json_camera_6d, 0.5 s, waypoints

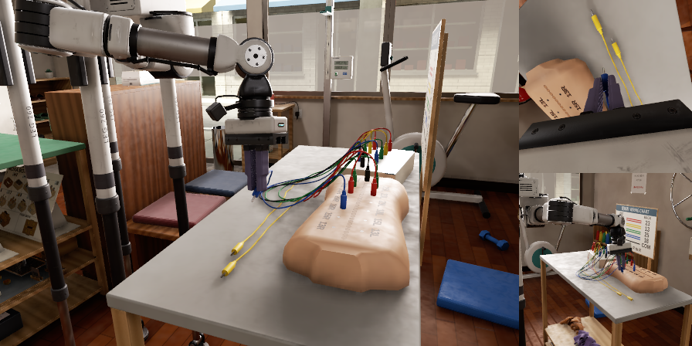R -4 20 692, 3 99 11, -79 -4 61, 10. Base. Camera 1130, -3 -96 -30
{"arm": {"position": [-0.004, 0.020, 0.692], "rotation": [-0.608, 0.108, -0.786, -0.793, -0.045, 0.607], "gripper": 0.010}, "base": [0.000, 0.000, 0.000]}

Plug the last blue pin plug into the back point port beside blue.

{"arm": {"position": [0.121, 0.018, 0.682], "rotation": [-0.664, 0.618, -0.421, -0.622, -0.145, 0.769], "gripper": 0.000}, "base": [0.000, 0.000, 0.000]}
